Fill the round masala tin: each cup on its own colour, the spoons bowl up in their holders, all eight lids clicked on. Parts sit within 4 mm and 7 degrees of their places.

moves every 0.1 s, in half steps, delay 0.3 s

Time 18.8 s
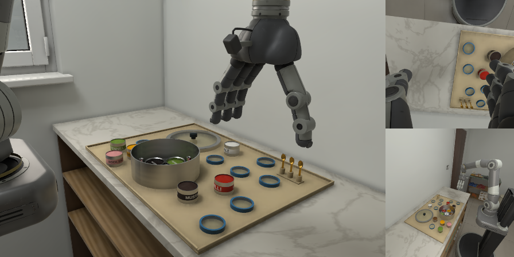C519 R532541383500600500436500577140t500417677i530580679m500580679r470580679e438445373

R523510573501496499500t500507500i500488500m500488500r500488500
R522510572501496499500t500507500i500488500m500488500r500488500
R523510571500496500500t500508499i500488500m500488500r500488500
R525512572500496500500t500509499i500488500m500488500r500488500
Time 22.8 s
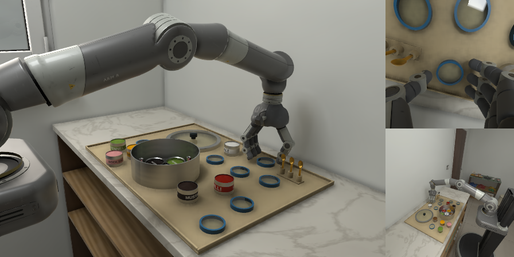C519 R562600480500600500422499563068t500453676i530544678m500544678r470544678e487509421

Rt500505500i500495500m500495500r500495500
Rt500502499i500499500m500499500r500499500
Rt500505499i500499500m500499500r500499500
R499498501
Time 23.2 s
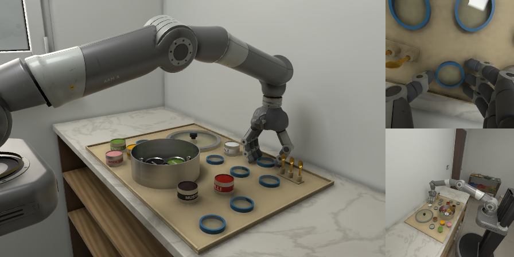C519 R562602480500600500422500563059t500457676i530539678m500539678r470539678e487509421

R496478501500504500500i500499500m500498500r500499500
R490454507500510500500m500497500
R472442523500530500500t500503500m500496500r500499500
R453448537500550500500i500499500r500499500
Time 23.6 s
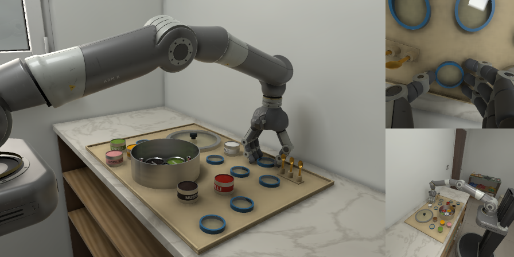C519 R562601480500600500422500563055t500460676i530537678m500539678r470537678e486508420

R444464545500558500500t500503500m500495499
R442480547500562500500i500499500r500499500e472468517
R438490548500562503500i500499500
R437494549500560503500t500504499r500499500
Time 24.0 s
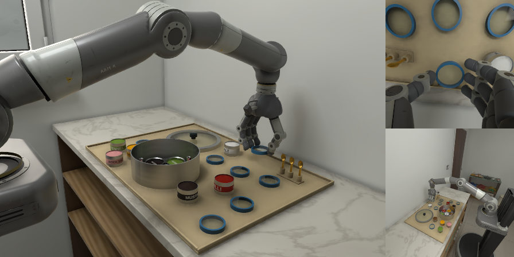C519 R554590486500600501443500582054t500461676i530536678m500539679r470536678e480498423

R444504545500550500500
R456514535500536500500
R476512519500518500500
hold
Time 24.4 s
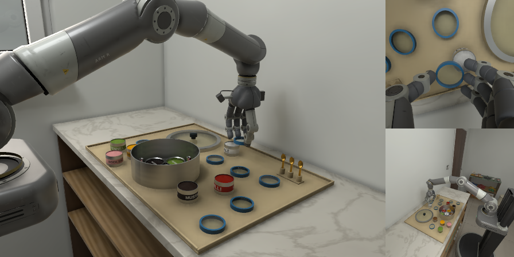C519 R541588497500600501485499599054t500461676i530535678m500538678r470535678e474493428

hold
R501498499501500501500
R500500500
R501506499
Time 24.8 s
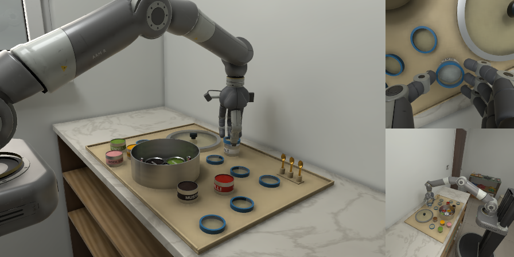C519 R536590500500600500498500600054t500461676i530535678m500538678r470535678e472493430

R501512499
R503514500
R501514499
R500510500
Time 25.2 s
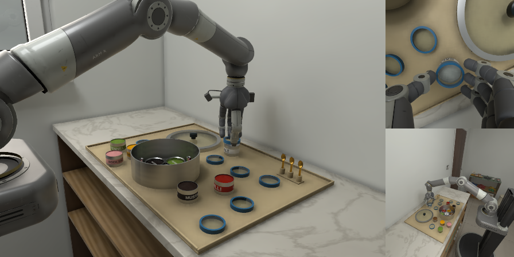C519 R536590500499600501498499600054t500461676i530535678m500538678r470535678e473493430

R500506500t500502500m500496499
Rt500501500m500499500
Rt500499500i500501500m500501500r500501500
Rt500498500i500503500m500502500r500503500
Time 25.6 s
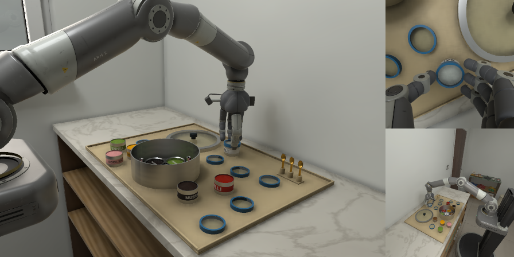C519 R536593500499600501498499600054t500461676i530535678m500538678r470535678e473494430

Rt500496500i500504500m500503500r500504500
Rt500495500i500505500m500504500r500505500
Rt500496500i500505500m500503500r500505500
Rm500501500
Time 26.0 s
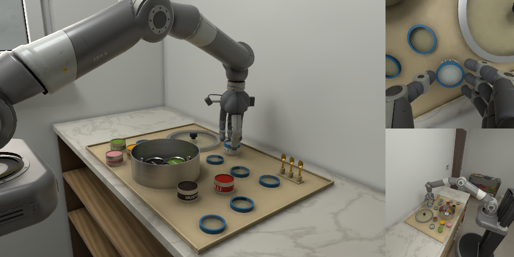C519 R536594500499600501498499600058t500459676i530537678m500540678r470537678e473495430

hold
R500490500
R500478506501502499500
R500472521504502499500
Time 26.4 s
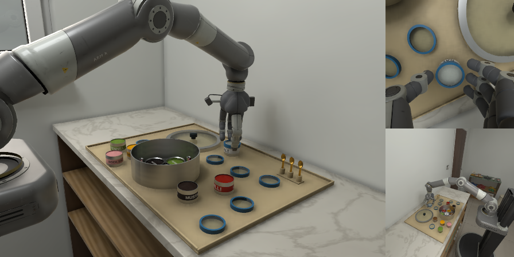C519 R536594500499600501498499600064t500456676i530542678m500543678r470542678e473495430

R498476537507500499500
R499488547508498500500
R498498545508500500500
R500506533507500502500
